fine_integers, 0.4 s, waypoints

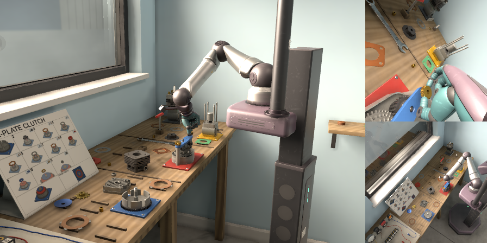R 403 10 105, -20 -12 -97, 47 -88 1, 13, tips 18 27 106, 18 65 107, 6 45 63, -10 43 56, -22 41 51. Base. Camera -511 1399 618, 55 -79 -26, -82 -57 1
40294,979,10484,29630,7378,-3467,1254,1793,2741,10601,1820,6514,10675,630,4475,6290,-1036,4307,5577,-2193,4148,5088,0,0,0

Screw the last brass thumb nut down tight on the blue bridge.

40168,1571,10351,30392,-9053,-3679,0,1889,3838,10206,1920,5310,10273,630,4378,6414,-1058,4338,5554,-2122,4049,5150,0,-33,-1
